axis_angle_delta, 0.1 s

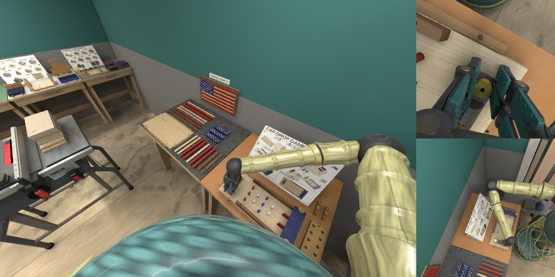R 497 -56 899, 0 0 -100, 41 91 0, 24. Base. Camera 130 13 1684, 69 11 -72, 16 -99 0

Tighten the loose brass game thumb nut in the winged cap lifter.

position: 0.4 0.5 0.0; rotation: 0.00 0.00 -1.00 27.0; gripper: 0.0
base: 0.0 0.0 0.0
